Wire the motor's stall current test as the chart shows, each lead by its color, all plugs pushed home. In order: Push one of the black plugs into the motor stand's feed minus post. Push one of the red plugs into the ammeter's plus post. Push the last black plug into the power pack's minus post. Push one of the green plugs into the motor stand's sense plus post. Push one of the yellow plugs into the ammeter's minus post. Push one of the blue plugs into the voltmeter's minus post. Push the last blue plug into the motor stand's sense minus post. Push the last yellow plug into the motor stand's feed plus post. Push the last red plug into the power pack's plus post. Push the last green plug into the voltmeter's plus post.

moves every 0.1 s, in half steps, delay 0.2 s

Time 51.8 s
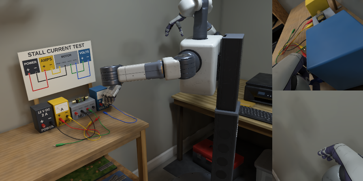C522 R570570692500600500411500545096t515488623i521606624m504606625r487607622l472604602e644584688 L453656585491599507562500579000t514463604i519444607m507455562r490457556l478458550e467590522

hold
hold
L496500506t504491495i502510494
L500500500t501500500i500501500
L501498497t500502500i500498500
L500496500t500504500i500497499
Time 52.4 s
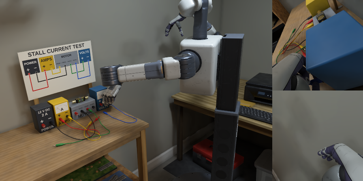C522 R570570692500600500411500545096t515488623i521606624m504606625r487607622l472604602e644584688 L453656585491599507561500579000t513463604i519444608m507455562r490457556l478458550e467590522

L500488500t500508501i499492499m500501503r500501502l500501501e498478501
L501478496500502500500t503509502i499492499m500501506r500503503l501502505e497466499
Re500498500 L499462479500508500500t503504501i499495500m500500506r500502506l500501504e496450476
L492456460500516500500t503500501i500499501m500500506r500501504l500500504e495454449
L483468445497528499500m500500506l501501504e497462427
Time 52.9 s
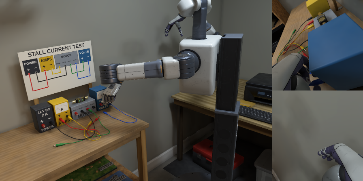C522 R569570692500600500411500545096t515488623i521606624m504606625r487607622l472604602e644584688 L453653584491599507562500578012t515473606i518434607m507457567r490459558l478460553e466585521

L476494438497536499500t501499500r500500502
L477530447499540498500t501500500r500500502l501501503
L482554462499538498500r500500502
L491566482499526498500r500500502
L497560492r500500502
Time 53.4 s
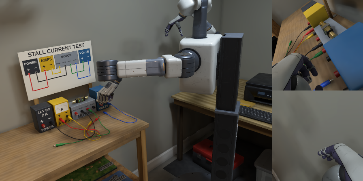C522 R569570692500600500411500545096t515488623i521606624m504606625r487607622l472604602e645584688 L449649572493599508578500562011t517471606i518434608m507456574r490460563l479461558e467580505

L500538500r500500502
L500516500501500502500
hold
hold
hold
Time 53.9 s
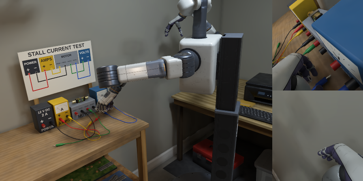C522 R569570692500600500411500545096t515488623i521606624m504606625r487607622l472604602e645584688 L448661570495599509585500553011t517472607i518434608m507456574r490460566l479461559e467585502

L501514502t500495500i500505500
L503526501500498500500
L504526501i500505500
L502514499i501505500
L500506500t500499500i500505500
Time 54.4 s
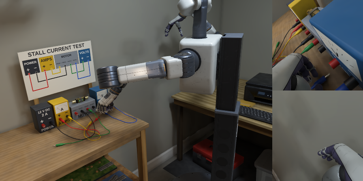C522 R569570692500600500411500545096t515488623i521606624m504606625r487607622l472604602e645584688 L449664570495599509585500553005t517468607i518438608m507456574r490460566l479461559e467588502

Lt500498500i500505500
Lt500501500i500501500
L500502500t501493496i501508496m500500499r500500499l500500499
L500484500t502485492i503515491m500500497r500500497l500500497
L500462500498498501500t503480488i504519487
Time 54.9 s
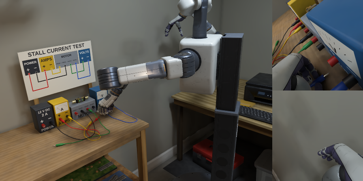C522 R569570692500600500411500545096t515488623i521606624m504606625r487607622l472604602e645584688 L449664570494599509584500554002t517466606i518443608m507456574r490460566l479461559e467588502

L497434497497488503500t503480489m500500497r500500497l501500497e497466499
L492424488496478506500i504518488m500500497r500500497e498462505
L473442471494472508500m500500497r500500497l501499498e500474494
L457478456494474506500t503481489m500500497r500500497l500500498e502490487
L459514461495482504500
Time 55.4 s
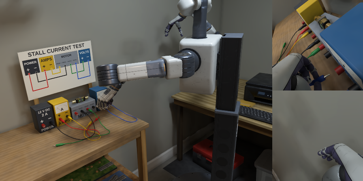C522 R569570692500600500411500545096t515488623i521606624m504606625r487607622l472604602e645584688 L448652569491599506579503561000t517464605i519445607m507456569r490460561l479461555e467582502

L474532480499492503500m500500497r500499497l500500498
L490526495
hold
Lm500499498r499499499l500499499
L500500500
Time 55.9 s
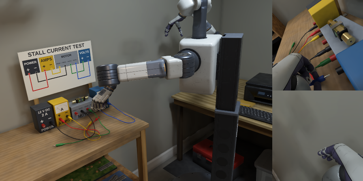C522 R569570692500600500411500545096t515488623i521606624m504606625r487607622l472604602e645584688 L440655562488599503572507569000t517464605i519445607m507456565r491459558l479460552e467583501

hold
L495502504r500499499l500499499
L490502514501500502500
L486502520503498501500
L486502520
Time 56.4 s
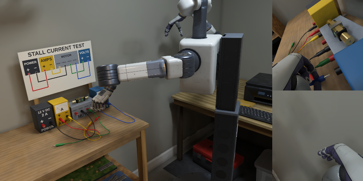C522 R569570692500600500411500545096t515488623i521606624m504606625r487607622l472604602e645584688 L440655563488599503572507569000t517464605i519445607m507455563r490458556l478459551e467584501

L487500517500496500500
L486500515500494500500
L487500517501490502500
L487500517501488502500
L487500517500488500500
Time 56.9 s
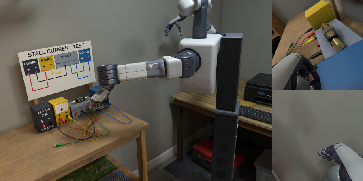C522 R569570692500600500411500545096t515488623i521606624m504606625r487607622l472604602e645584688 L437656567487599503570507572000t516464605i519445607m507455563r490458556l478459551e467585505

L486500520502490499500
L488500519502490499500
L488498519500490500500e499498528
L488498519500492500500i505519486r500499500e499492522
Le500498517
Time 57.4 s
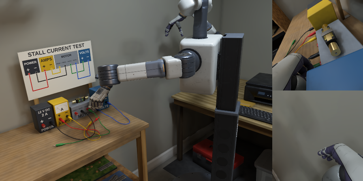C522 R570570692500600500411500545096t515488623i521606624m504606625r487607622l472604602e645584688 L435656569486599502561507579000t513463604i519444608m507455563r490458556l478459551e466586511

hold
hold
hold
L494500508t506487493i503515491
L500500500t502495498i501506497
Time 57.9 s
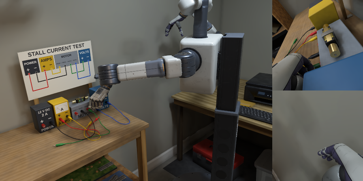C522 R570570692500600500411500545096t515488623i521606624m504606625r487607622l472604602e645584687 L435656569486599501559507580000t512462604i519444608m507455563r490457556l478459551e466586512

L499498498t500501500i500499500
L500496500t500503500i500497500
L500488500t500505500i500496500
L501476497500502500500t502509501i499491499m500501505r500501502l500501504
L501460485499506498500t504506501i499492499m500502507r500502506l500501503
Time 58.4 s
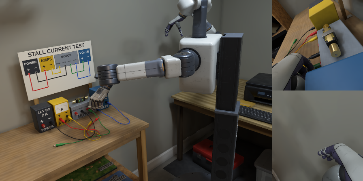C522 R569570693500600500411500545096t515488623i521606624m504606625r487607622l472604602e645584687 L435655569486599502560507580002t512465605i518442608m507455563r490457556l478459551e466586510

L500450475499512498500t504502501i499496499m500501507r500501504l501502506e500466458
L495460462499524498500t503500501m499500506l500500503e506466439
L492478454499536498500i500501501r500500502l500500503e511474424
L490494453501542497500e516484420
L490500455501542497500m500500501r500500502e520488419
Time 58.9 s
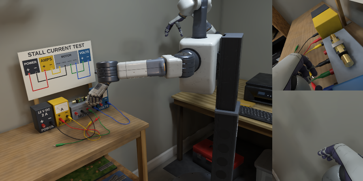C522 R569570692500600500411500545096t515488623i521606624m504606625r487607622l472604602e645584687 L435646562488599503571507570011t517472606i517434607m506457573r490459561l478460557e467579499

L490500461501542497500r500500502l501500501
L491498463499542498500r500500502
L491500463499542498500r500500502l500500501
L491500463499542498500l500501501
L491500463501542496500r500501501
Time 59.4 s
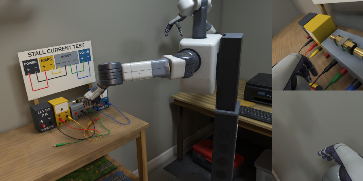C522 R569570692500600500411500545096t515488623i521606624m504606625r487607622l472604602e645584688 L433646553492599507591505540011t517472606i517434608m506457574r490459565l479460559e473577480

L491500463501542496500r500501501
L490500461501542497500
L490500461501542497500e543498436
L490500459501542497500e543498442
L489502457501542497500
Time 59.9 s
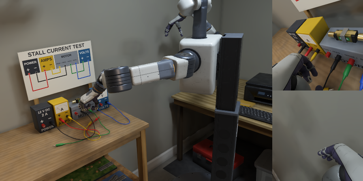C522 R569570692500600500411500545096t515488623i521606624m504606625r487607622l472604602e645584688 L431646544498600509600502506011t517472606i517434608m506457574r490460566l478461559e483578463

L489516451499540498500
L487528452499534498500
L491552467500522500500
L497566486
L501564497
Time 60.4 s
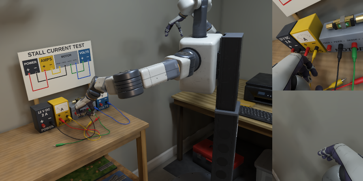C522 R569570692500600500411500545096t515488623i521606624m504606625r487607622l472604602e645583687 L428651533502600510597500476011t517472606i517434608m506457574r490460566l478461559e491579453

L501546502
L500534506
L503530509
L504520518
L507510527e481498519
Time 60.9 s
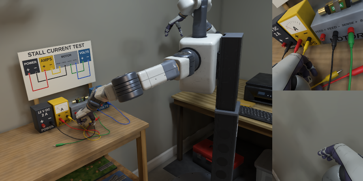C522 R569570692500600500411500545096t515488623i521606624m504606625r487607622l472604602e645583687 L428663534502600510597501475011t517472606i517434608m506457574r490460566l478461559e489582456

L507502532
L507498532
L505498520
L503500508
hold
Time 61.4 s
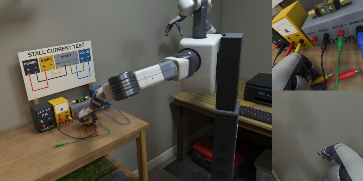C522 R569570692500600500411500545096t515488623i521606624m504606625r487607622l472604602e645584688 L430664540502600510597501475011t517472606i517434608m506457574r490460566l478461559e486582459

hold
hold
L499502504499510498500t501495500i501506500
L499506509499518498500
L498506507i500506499
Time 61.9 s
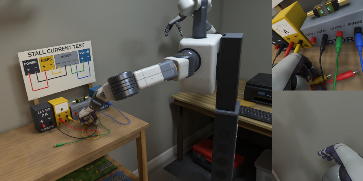C522 R569570692500600500411500545096t515488623i521606624m504606625r487607622l472604602e645584687 L430664540502600510596500474009t517471606i518436608m506457574r490460566l478461559e485582460

L499508503500506500500t500498500i500506500
hold
Lt500498500i501505500
Lt500498499i501504498
Lt501489494i502511493m500499498r500500498l501499498
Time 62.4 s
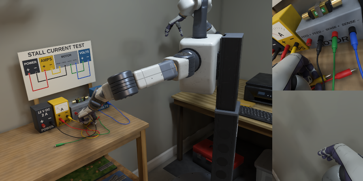C522 R569570692500600500411500545096t515488623i521606624m504606625r487607622l472604602e645584687 L430664541503599510594500467002t517467606i518443608m506457574r490460566l478461559e485582461

Lt502481489i503517488m500500497r500500497
Lt502480488i504519487m500500497r500500497l501500497
Lt503480489i504518488m500500497r500500497l500500498
Lm500500497r500500497l500500498
Li504518488m500500497r500500497l500500498
